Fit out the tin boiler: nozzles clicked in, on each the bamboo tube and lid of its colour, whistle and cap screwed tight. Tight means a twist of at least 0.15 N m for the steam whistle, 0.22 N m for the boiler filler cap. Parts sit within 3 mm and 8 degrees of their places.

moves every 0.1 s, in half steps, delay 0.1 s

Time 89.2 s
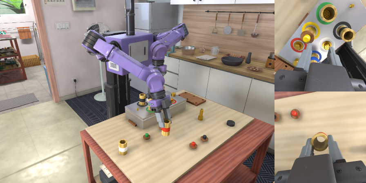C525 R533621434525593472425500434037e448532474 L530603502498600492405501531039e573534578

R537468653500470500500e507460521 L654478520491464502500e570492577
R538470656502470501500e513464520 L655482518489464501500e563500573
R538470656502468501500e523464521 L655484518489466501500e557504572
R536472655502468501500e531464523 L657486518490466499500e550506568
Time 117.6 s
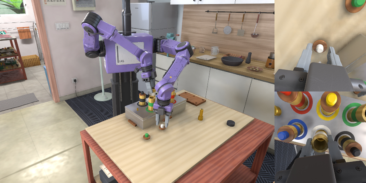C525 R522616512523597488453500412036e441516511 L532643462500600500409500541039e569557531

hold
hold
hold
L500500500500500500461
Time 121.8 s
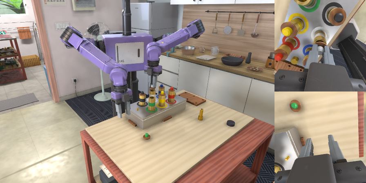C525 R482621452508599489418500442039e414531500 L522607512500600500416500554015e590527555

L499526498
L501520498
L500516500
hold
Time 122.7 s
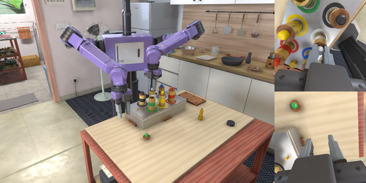C525 R482621452508599488418500442039e414531500 L522612512500600500416500554015e589529553

L500470500e502492509
hold
hold
L500496500
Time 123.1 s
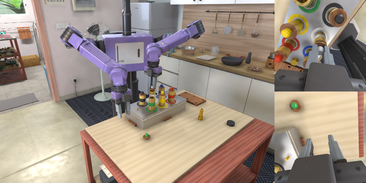C525 R482621452508599489418500442039e414531500 L522608512500600500416500554015e590528555

hold
hold
L500508500
L499518498
L499524498
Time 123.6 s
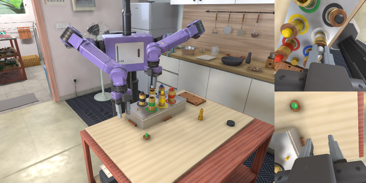C525 R482621452508599489418500442039e414531500 L522608512500600500416500554015e590528555

L501524498
L501520498
L500516500
hold
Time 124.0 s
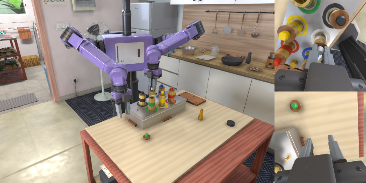C525 R482621452508599489418500442039e414531500 L522611512500600500416500554015e590529553

hold
hold
hold
R507490496 L501504498500500500524
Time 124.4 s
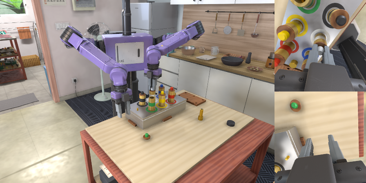C525 R482621452508599488418500442039e414531500 L522612512500600500416500554015e589529553

R519482493 L500498500
R547492482 L500484500
R578514472 L502468501
R603542464 L516446496500500500500e511486522
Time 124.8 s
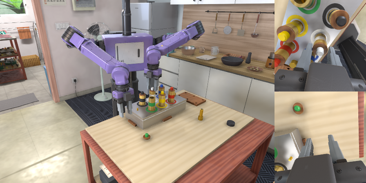C525 R486620451508599489418500442039e416531500 L522611512500600500416500554039e589529553

R615566459 L535430487e520484534
R613582460500500500500 L570430472500498500500e535494547
R603588466 L602444462500496500509e545508554
R575578477 L625468453500494500500e550522553
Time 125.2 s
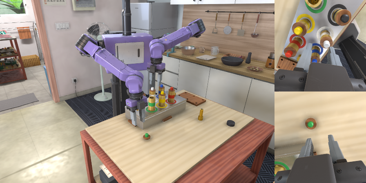C525 R502629445507599489418500442039e433540496 L528601509500600500416500554039e592527558

R547562486 L639490449e549534547
R525540492 L645508447501494498500e543540539
L645520447501494498500e537542531
L645532447501494498500e531544523
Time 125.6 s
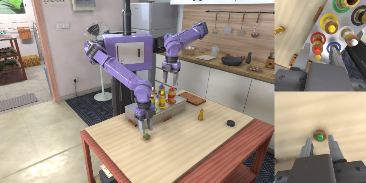C525 R510639442508599489418500442039e445552496 L549599501499600500414500551048e600531566

L643540448501494498500e525542515
L640550449501494498500e521544508
L638560451501494498500
L629574453
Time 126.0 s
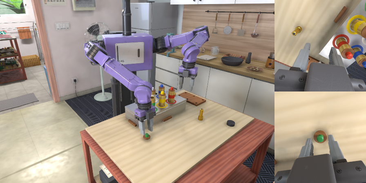C525 R510639442508599489418500442039e445553497 L571605493500600500413499549048e604537569

L618588456499494498500
L593600465
L569604475499494498500
L542588484e500542484
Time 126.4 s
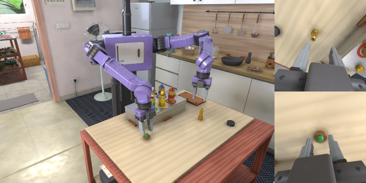C525 R510639442508599489418500442039e445553497 L588618487500600501411499546048e605544567

L521568491498496499500e501532490
L507540496
hold
hold
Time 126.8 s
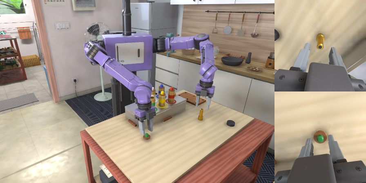C525 R510639442508599489418500442039e445553497 L592629485500600500410500544048e605549565

hold
hold
R500512500
R499522502
R499530502
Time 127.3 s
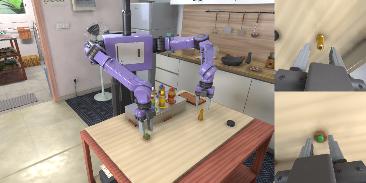C525 R510639442508599489418500442039e445553497 L592629485500600500410500544048e605550565

R499530502
R500522500
R500514500
hold
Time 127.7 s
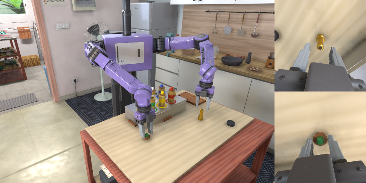C525 R510644442508599489418500442039e446556497 L592629485500600500410500544048e605550565

hold
hold
R500500500500500500461
hold
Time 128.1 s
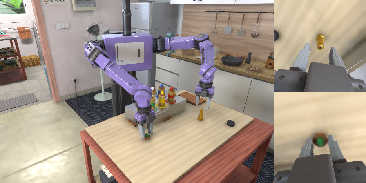C525 R510645442508599489418500442039e446556497 L592629485500600500410500544048e605550565

hold
hold
R500498500
R500484500
R499466502
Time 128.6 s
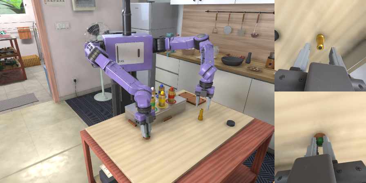C525 R511645442508599489418500442016e446556497 L592629485500600500410500544048e605550565

R501430511500498500500
R502400521500494500500e473432501
R507378541500490500500e465414505
R512370561500486500500e462408510
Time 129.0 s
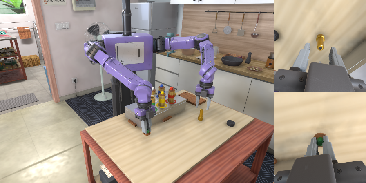C525 R511637443508599489419500441016e444550497 L592629485500600500410500544048e605550565

R518374584500484500500
R519386603502482501500
R525402619502480501500
R525414629502480501500
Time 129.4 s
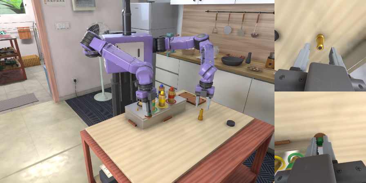C525 R513617454509599489424500435016e439535499 L592629485500600500410500544048e605550565

R527430634502480501500e487432534
R525444629502482501500e492444531
R521470605502484501500e498464522
R514492577502488501500e503480513
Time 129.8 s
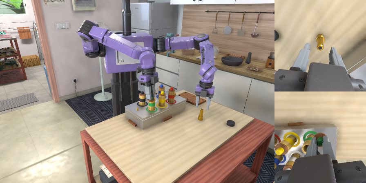C525 R517605474510599490431500428016e436524504 L592629485500600500410500544048e605550565

R509504544
hold
R502504507500498500500
hold
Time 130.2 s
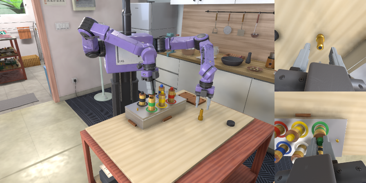C525 R519604483511599491435500424016e436521506 L592629485500600500410500544048e605550565

R499500502
hold
R500500500 L500504500
R499510502 L500520500
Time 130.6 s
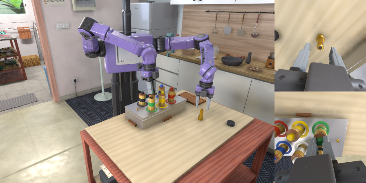C525 R519604483511599491435500424016e436521506 L592629485500600500410500544048e605550565

R499518502 L499540502
R499524502 L499560502
R500524500 L500570500
R500520500 L500568500
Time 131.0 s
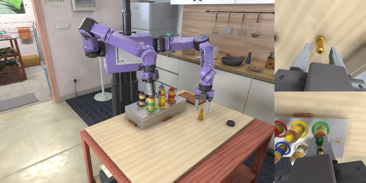C525 R519607484511599491435500424016e437522506 L592635485500600500410500544048e605551564

R500516500 L500560500
L499544502e498526491
L500528500e499518496
hold
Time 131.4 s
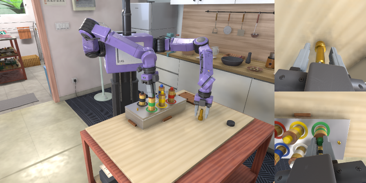C525 R519609484511599491435500424016e437522505 L592644485500600500410500544048e604555561

L501506498
hold
L500500500500500500460
L500500500500500500460
